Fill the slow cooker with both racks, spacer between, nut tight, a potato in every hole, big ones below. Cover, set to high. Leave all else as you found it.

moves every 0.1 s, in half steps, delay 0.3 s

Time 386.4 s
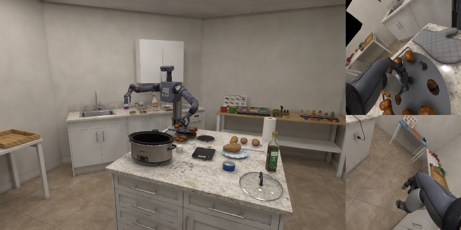C513 R356608907500600500450500413022t515521624i515573626m507543574r490540566l479539559e371578999 L535647768499600500587501450021t516472624i524437626m507436626r490460561l479460555e563597829

Lt499486496i499506498l500499498
L501500498500478500500t499484496i499507498m499509497r500499498
L501500498498450499500t500482495i499508498l500499498
L500500500499430497500r499499499e563520555
L500500500500420500500i498506498m499510496r499499499
L501498498500416500500t506482495m499511496
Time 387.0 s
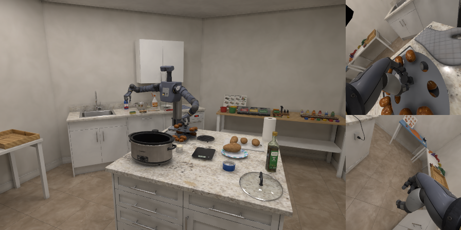C513 R356608907500600500450500413022t515521624i515573626m507543574r490540566l479539559e371578999 L535648767500600500592501461021t515472624i524438625m507435626r491459557l479459552e565598830

L501498498500412500500t510482495m499513495r500499499
L500498500500410500500
L499498502500410500500t513482496r500499499
L499496502500418500500
L500496500500428500500t513482495
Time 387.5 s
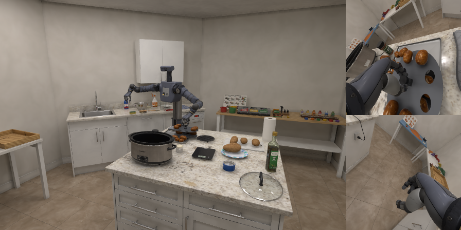C513 R356608907500600501450500413022t515521624i515573626m507543574r490540566l479539559e371578999 L535648767500600500594500535020t508472624i524440625m506434626r490458556l478458551e580604846

L501498498498450499500
hold
L504498498500494500500
Lt501486496m499515494
Lt497488496i499505498
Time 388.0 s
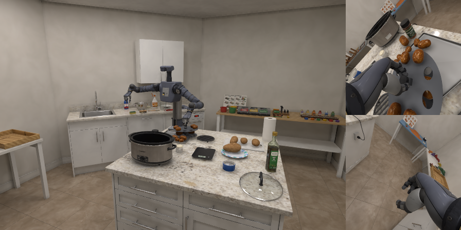C513 R355608908500600500450500413022t515521624i515573626m507543574r490540566l479539559e371578999 L535647768500600499557501582018t517470624i524440625m506433626r490457556l478458550e585610857

Lt494490497i499504499m500513495
Lt493488497
hold
Lt494487496
L504504500
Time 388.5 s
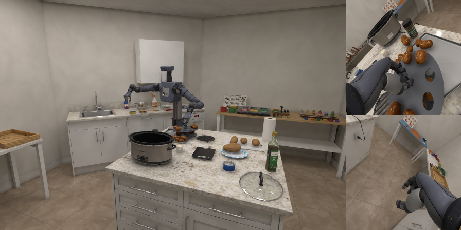C513 R355608907500600500450500413022t515521624i515573626m507543574r490540566l479539559e371578999 L535647767500600499556501583016t522469624i523440624m505435626r490457556l478458550e585610857

hold
L504502500
L504498500t495486496i500502500m500514494
L504494500
L503492502t494487496
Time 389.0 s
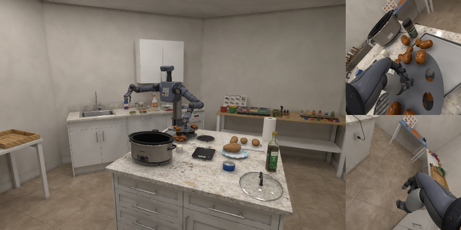C513 R355608907500600500450500413022t515521624i515573626m507543574r490540566l479539559e371578999 L535647767499600499556501583017t519469624i523441624m506434627r490457556l478458550e585610857

L502492501
L500492500t496490497i500498500m500510496
L500492500t498490497
L500490500m499512495
L500490500t500490497m499513494
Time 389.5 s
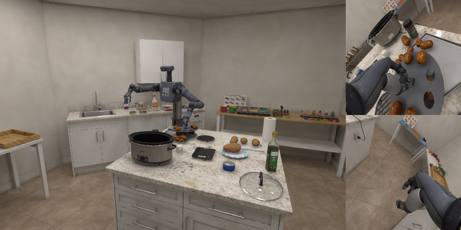C513 R356608907500600500450500413022t515521624i515573626m507543574r490540566l479539559e371578999 L535644767500600499556501583017t514470624i523442625m507434627r490457556l478458550e585609857

L500490500i500503499m499512495
L500492500
Lt501488497i500503499
hold
Lt501487497
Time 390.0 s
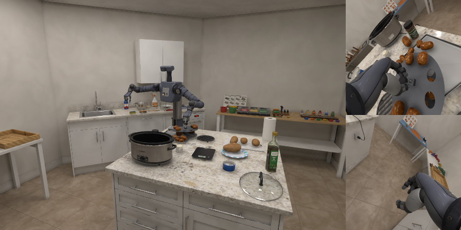C513 R356608907500600500450500413022t515521624i515573626m507543574r490540566l479539559e371578999 L535642767500600500556500583019t513471624i523441624m507434626r490457556l478458550e585608856

Li499502500
Lm499512495
Lt501487496i499502499
L501500503
hold
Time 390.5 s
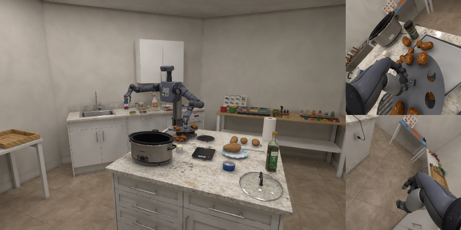C513 R356608907500600500450500413022t515521624i515573626m507543574r490540566l479539559e371578999 L535642767500600500556500583018t514471624i523442624m507434626r490457556l478458550e585608856

hold
hold
L487486506
L471472513
L446468526
L423476537500502500500
